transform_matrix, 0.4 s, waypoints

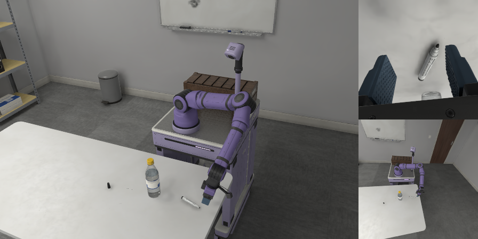R 740 296 903, 2 -27 -96, 99 13 -1, 62. Camera 1875 779 2128, -75 -41 -52, -45 89 -5
matrix: -0.125 0.992 0.025 0.740 0.955 0.128 -0.268 0.296 -0.269 -0.010 -0.963 0.903; gripper: 0.062

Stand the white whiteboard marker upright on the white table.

matrix: -0.118 0.993 0.021 0.742 0.955 0.119 -0.271 0.291 -0.271 -0.012 -0.962 0.901; gripper: 0.044
